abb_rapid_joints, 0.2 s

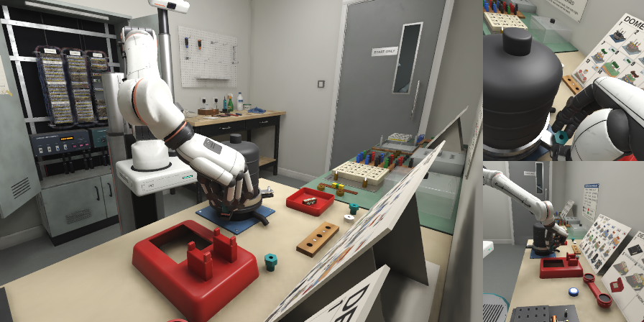R joints 18 31 85 22 78 -100, 660 -33 90, -20 19 -96, 70 71 -1, 17, tips 20 47 176, 34 84 178, 9 87 178, -14 57 90, -30 56 81. Torso joints 465. Base. Camera 1123 -361 361, -74 61 -29, 63 77 1
MoveAbsJ [18.5,31.5,85.2,21.8,78.1,-100.1], vmax, fine, tool0;
g_MoveTo 17.3;
Set_thumb [20.3,47.0,176.4];
Set_index [34.5,84.4,178.0];
Set_middle [8.6,86.7,177.8];
Set_ring [-13.6,57.0,90.2];
Set_little [-29.5,55.9,80.8];
Set_torso [464.7];
Set_base [0.0,0.0,0.0];

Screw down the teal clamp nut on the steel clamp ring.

MoveAbsJ [18.1,21.6,100.0,33.2,55.8,-80.6], vmax, fine, tool0;
g_MoveTo 2.6;
Set_thumb [23.0,62.6,172.0];
Set_index [32.9,76.7,175.6];
Set_middle [8.7,78.7,174.8];
Set_ring [-14.6,57.0,86.1];
Set_little [-28.8,56.6,78.0];
